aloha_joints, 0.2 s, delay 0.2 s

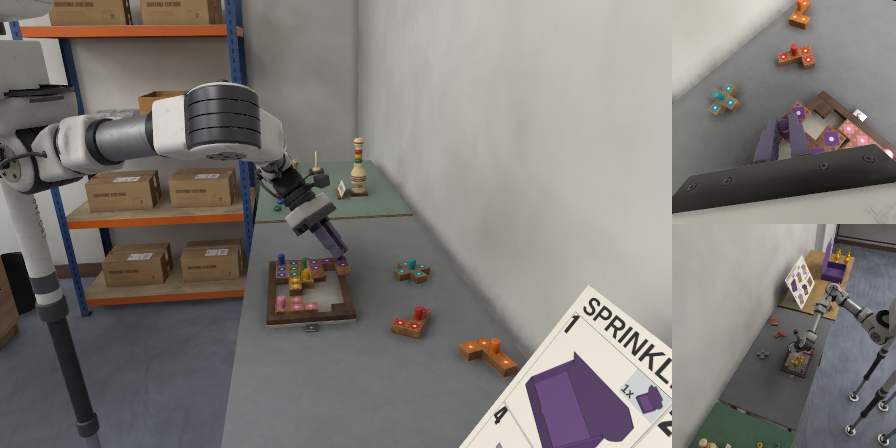R joints 35 103 -109 122 -124 90 127, 739 62 106, 54 -39 -75, -58 -81 0, 15. Torso joints 644. Base. Camera 593 -802 507, 15 92 -36, 99 -16 -1
[0.616, 1.796, -1.910, 2.124, -2.165, 1.577, 2.215, 0.13, 0.644, 0.000, 0.000, 0.000]

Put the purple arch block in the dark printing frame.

[0.564, 1.760, -1.943, 2.102, -2.139, 1.639, 2.324, 0.00, 0.644, 0.000, 0.000, 0.000]
